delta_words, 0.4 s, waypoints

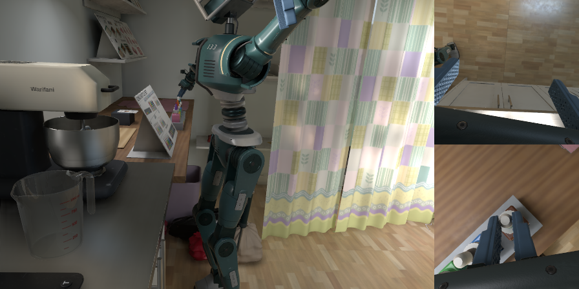R -231 314 2079, -48 84 26, 48 0 88, 15. L 148 -62 728, 32 95 -3, -8 0 -100, 110. Base. Camera 1321, 1 30 96, 100 -5 0

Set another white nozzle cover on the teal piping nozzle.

R down 2 away 1 tipaway 0 open 10 L right 0
